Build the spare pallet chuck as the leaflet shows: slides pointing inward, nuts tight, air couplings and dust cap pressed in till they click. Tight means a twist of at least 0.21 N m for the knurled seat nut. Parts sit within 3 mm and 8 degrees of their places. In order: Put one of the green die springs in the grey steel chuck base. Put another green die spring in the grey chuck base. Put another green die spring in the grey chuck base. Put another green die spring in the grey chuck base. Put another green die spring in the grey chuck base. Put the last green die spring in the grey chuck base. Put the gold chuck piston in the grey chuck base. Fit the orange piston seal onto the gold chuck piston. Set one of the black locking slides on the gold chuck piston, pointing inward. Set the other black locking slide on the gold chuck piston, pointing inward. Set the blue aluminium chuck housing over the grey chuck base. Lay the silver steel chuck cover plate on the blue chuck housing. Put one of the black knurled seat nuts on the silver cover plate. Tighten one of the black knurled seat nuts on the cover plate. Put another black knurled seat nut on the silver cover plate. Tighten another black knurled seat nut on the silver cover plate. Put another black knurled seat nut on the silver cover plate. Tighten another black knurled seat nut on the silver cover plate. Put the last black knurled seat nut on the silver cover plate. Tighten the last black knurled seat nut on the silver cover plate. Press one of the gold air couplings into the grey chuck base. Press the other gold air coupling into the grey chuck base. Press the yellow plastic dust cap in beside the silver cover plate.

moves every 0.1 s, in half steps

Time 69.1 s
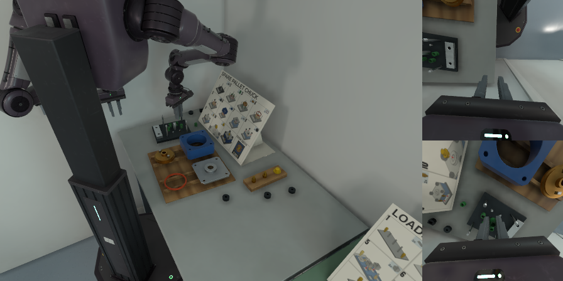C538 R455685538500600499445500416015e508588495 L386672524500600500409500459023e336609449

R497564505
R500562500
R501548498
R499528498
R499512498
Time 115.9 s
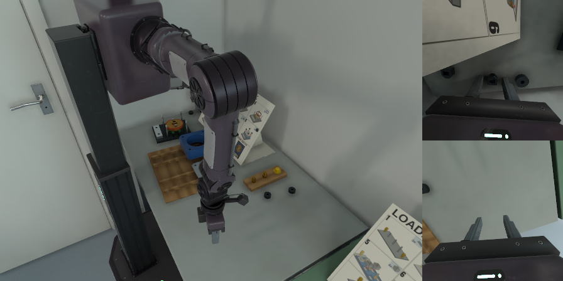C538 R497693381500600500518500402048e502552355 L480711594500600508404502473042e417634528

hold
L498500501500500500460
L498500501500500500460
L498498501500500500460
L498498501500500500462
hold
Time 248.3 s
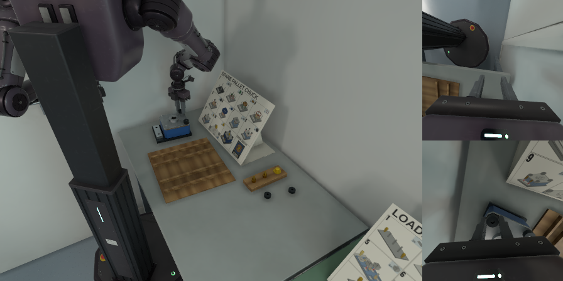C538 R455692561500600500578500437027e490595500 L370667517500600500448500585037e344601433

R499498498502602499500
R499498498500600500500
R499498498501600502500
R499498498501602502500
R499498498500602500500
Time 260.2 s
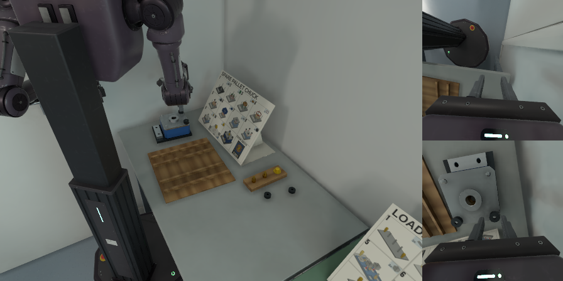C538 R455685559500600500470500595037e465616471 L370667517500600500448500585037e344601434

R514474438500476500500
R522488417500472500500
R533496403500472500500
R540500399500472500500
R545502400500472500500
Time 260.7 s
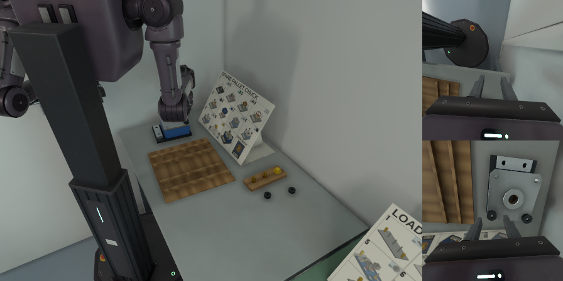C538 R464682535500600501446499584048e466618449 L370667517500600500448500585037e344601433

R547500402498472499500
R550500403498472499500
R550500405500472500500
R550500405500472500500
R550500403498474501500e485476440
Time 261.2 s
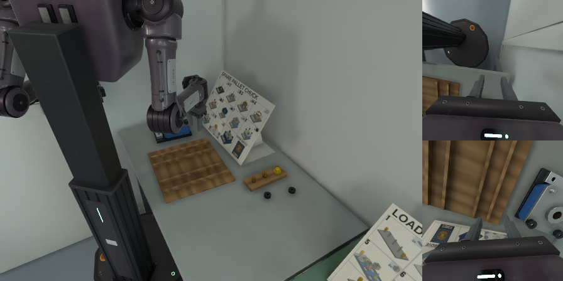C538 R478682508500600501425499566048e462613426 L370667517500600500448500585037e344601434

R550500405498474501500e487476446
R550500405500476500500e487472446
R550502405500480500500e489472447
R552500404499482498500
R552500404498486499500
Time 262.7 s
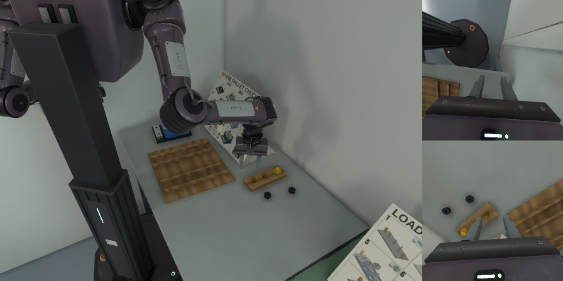C538 R533683443499600500400499508048e480589395 L370667517500600500448500585037e344601434

R558502463499462498500
R553508466499464498500
R546516472499464498500
R539528477499464498500
R530536481500464500500
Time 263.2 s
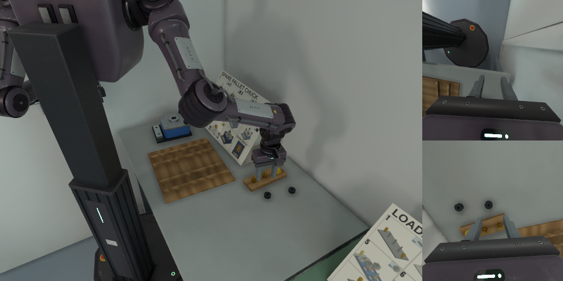C538 R546687436500600500403500476048e492584396 L370667517500600500448500585037e344601434

R520542488500464500500
R512544490499464498500
R505536495499470498500
R502528499500478500500
R499522498500486500500
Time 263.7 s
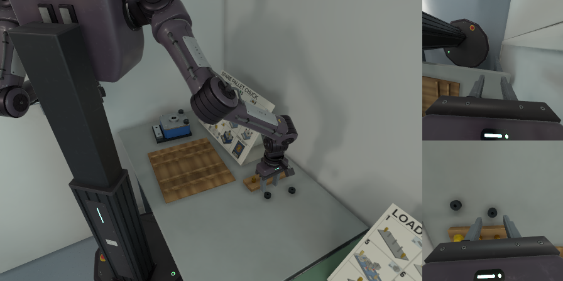C538 R549698434499600500414500448048e498585401 L370667517500600500448500585037e344601434

R500516500
R496510501
R498502501
hold
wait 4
R495500504
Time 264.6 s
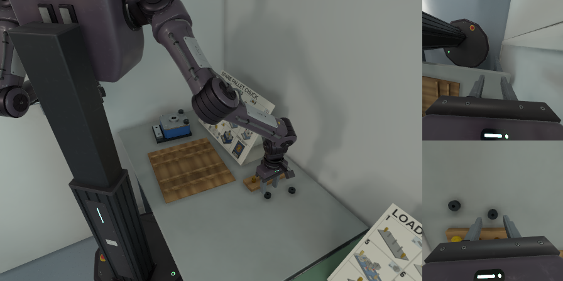C538 R549701434500600500416500446048e499586402 L370667517500600500448500585037e344601434

hold
hold
hold
R498508501
R498520501
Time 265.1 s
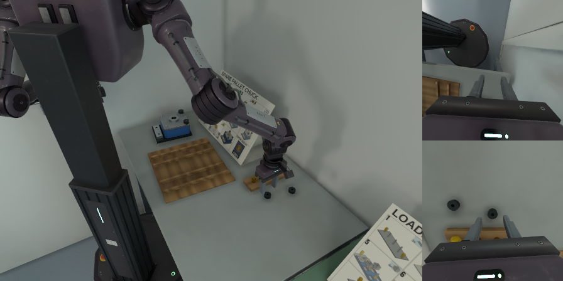C538 R549701434500600500416500447048e499586402 L370667517500600500448500585037e344601434

R498530501
R500536500
R498530501499498498500
R498518501
R498508499
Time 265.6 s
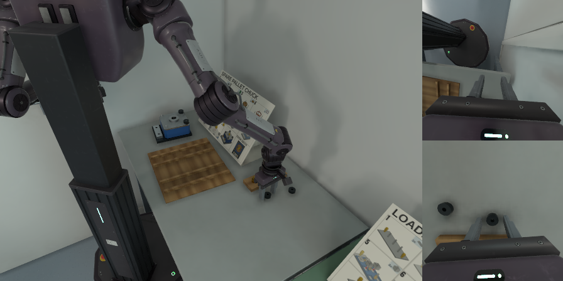C538 R549710434500600500416500446048e500590406 L370667517500600500448500585037e344601434

hold
hold
R498498501500500500460
R498498501500500500460
R498498501500500500460
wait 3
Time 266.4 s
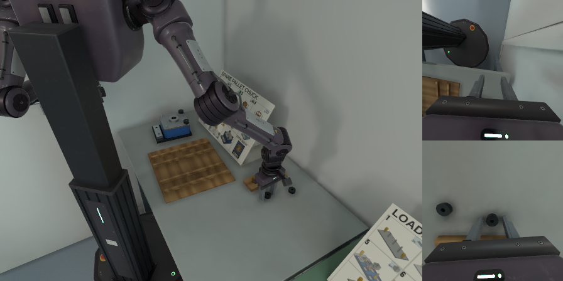C538 R549710434500600500416500446037e500590407 L370667517500600500448500585037e344601434

R500498500500500500460
R500498500500502500471
hold
R498498499500500500500
hold
hold
R498498501
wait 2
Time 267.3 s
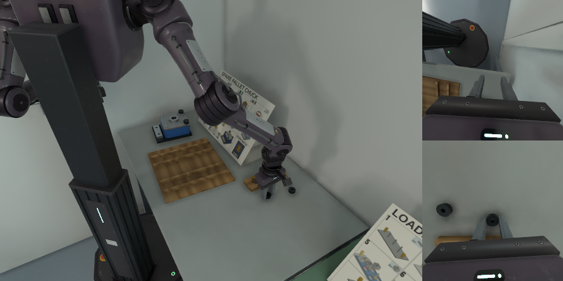C538 R549710434500600500416500446027e500591407 L370667517500600500448500585037e344601434

R498486501
R498468501
R498448501500502500500e489480474
R496430501500504500500
R489416505500512500500
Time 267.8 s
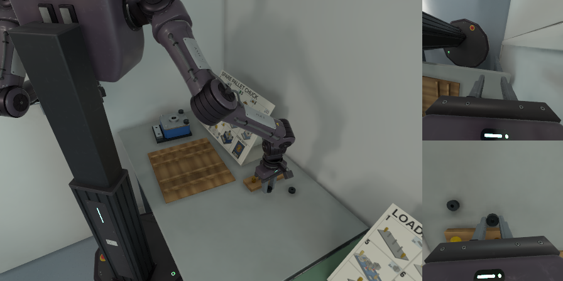C538 R549700434500600500415500448027e498586401 L370667517500600500448500585037e344601434

R482412516500520500500
R463424531500520500500
R445442547501518502500e459512489
R431464559501514502500e451534501
R424482569500510500500e458534508
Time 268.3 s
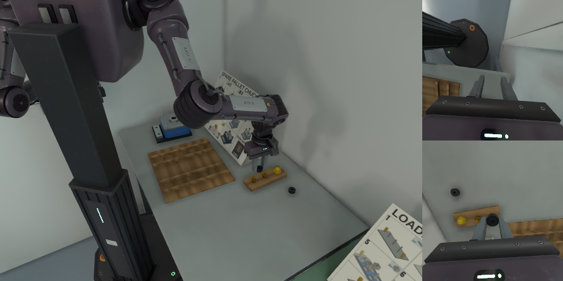C538 R537682444500600500407500462027e487585395 L370667517500600500448500585037e344601434

R421492572500506500500e472526510
R421498572500506500500e477524513
R420500570501508502500e478528517
R420500570501510502500
R420500568500512500500
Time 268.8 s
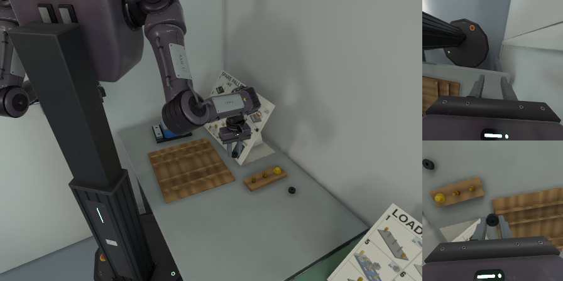C538 R515681463500600500405500470027e480593399 L370667517500600500448500585037e344601434

R420498568500514500500
R420498570500518500500
R422498570500520500500
R420500570501522502500e459540541
R420500568501524502500e453536540
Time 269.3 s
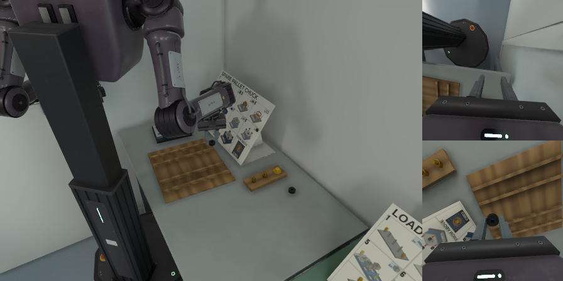C538 R493681482500600500401500487027e472603408 L370667517500600500448500585037e344601434

R420498568500522500500e464528535
R421498568502520499500e482522532
R421500568502516499500e499520534
R421500568500510500500e509522541
R421498568500506500500
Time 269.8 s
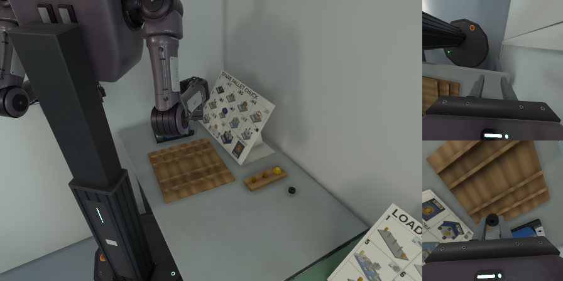C538 R471681501500600500400500504027e468610419 L370667517500600500448500585037e344601434

R421498568
R421500568
R423500567
R425498565
R429498559
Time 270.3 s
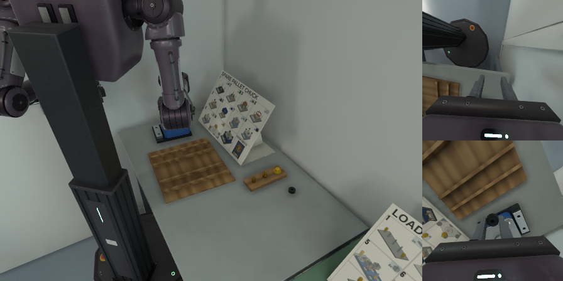C538 R449681520500600500400500505027e469616437 L370667517500600500448500585037e344601434

R443508547
R460518534
R480520516
R493518504
R499510498
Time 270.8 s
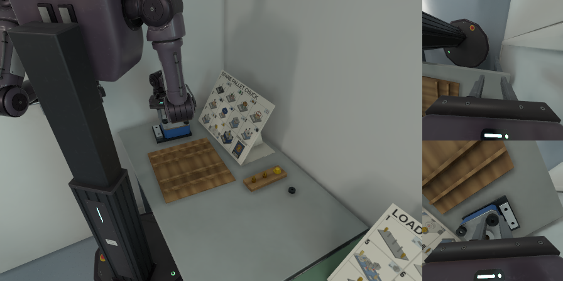C538 R440686528500600500400500505027e470618448 L370667517500600500448500585037e344601434

hold
R499498498500502500500
hold
hold
hold
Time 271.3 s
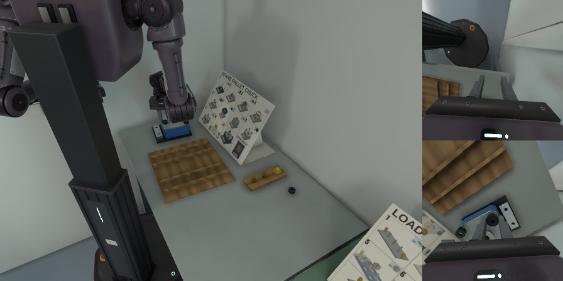C538 R440686528500600500400500506027e471618448 L370667517500600500448500585037e344601434

hold
hold
hold
hold
R501500498
hold
hold
R501498498
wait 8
R501506502
R502512506
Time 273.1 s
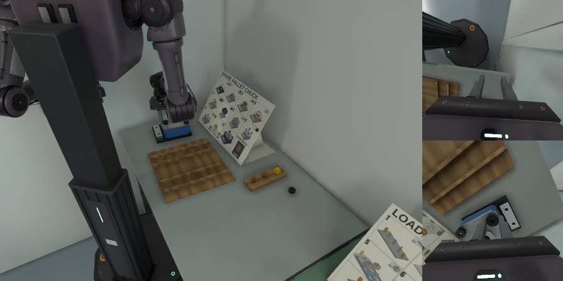C538 R440687529500600500400500506027e471618448 L370667517500600500448500585037e344601434

R501516504
R500520500
R501518498
R501512496
hold
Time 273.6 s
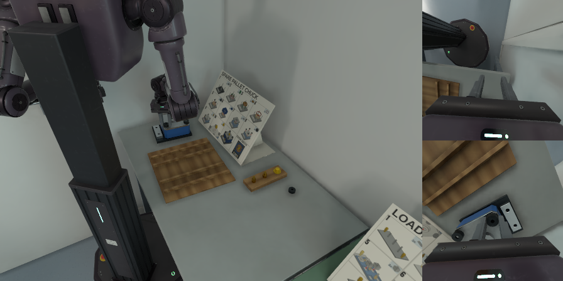C538 R440691530500600500400500506026e473617450 L370667517500600500448500585037e344601434

R499504496
hold
hold
R499504496500514500500
R499504498500536500500
R499504498500566500500
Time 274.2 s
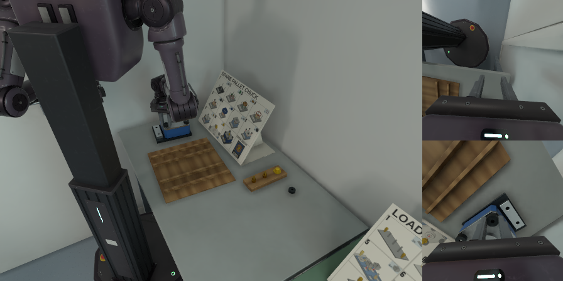C538 R440691530500600500403500525026e472618450 L370667517500600500448500585037e344601434

R499504496501592502500
R499504496501604502500
R497504497500606500500
R498504499500608500500
R496504499501608502500
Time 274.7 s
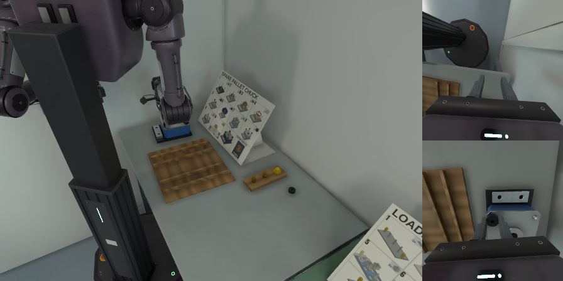C538 R441691529500600500468500595026e467618445 L370667517500600500448500585037e344601434

R496504499501606502500
R496504501500606500500e485500498
R496504501502606499500
R494504502502608499500
R495504504502608501500
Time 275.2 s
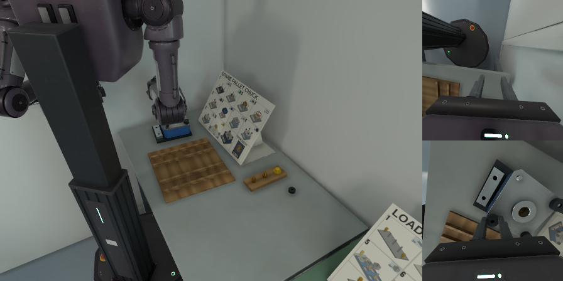C538 R441691529500600499564500577026e463618445 L370667517500600500448500585037e344601434

R497504503502598501512
R497504505502560499500
R497504505502522499500
hold
hold
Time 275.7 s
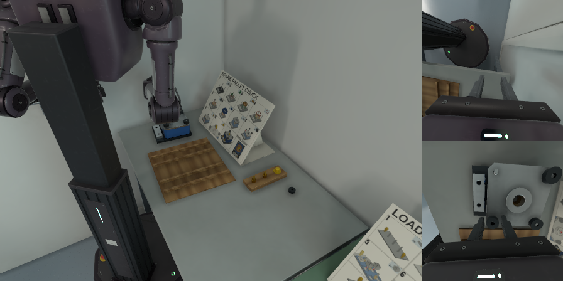C538 R440692530501600500587500549038e458618446 L370667517500600500448500585037e344601434

hold
hold
hold
hold
hold
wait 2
